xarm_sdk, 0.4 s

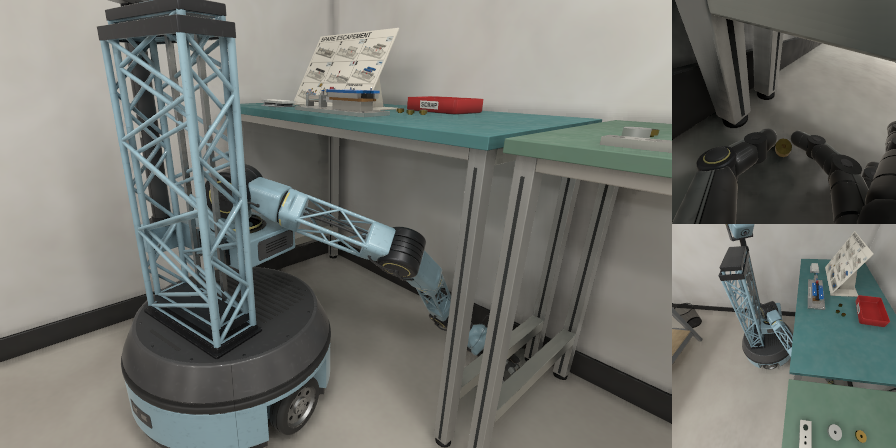R 631 -703 38, 16 -89 -42, -97 -22 10, 17, tips 0 -21 176, 30 126 155, 0 19 178, -30 122 160. Base. Camera -627 -881 951, 75 57 -35, 61 -80 1
arm.set_servo_cartesian([630.8, -702.8, 38.1, 167.0, -64.5, -65.6])
arm.set_gripper_position(98)
arm.move_thumb(0.0, -21.4, 176.2)
arm.move_index(30.3, 126.5, 155.0)
arm.move_middle(0.0, 19.4, 178.3)
arm.move_ring(-30.3, 121.7, 159.7)
base.move(0.0, 0.0, 0.0)

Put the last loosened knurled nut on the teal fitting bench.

arm.set_servo_cartesian([630.1, -701.1, 37.6, 167.1, -64.7, -65.8])
arm.set_gripper_position(142)
arm.move_thumb(0.0, -30.4, 176.2)
arm.move_index(30.3, 126.6, 154.9)
arm.move_middle(0.0, 25.5, 178.5)
arm.move_ring(-30.3, 125.8, 155.7)
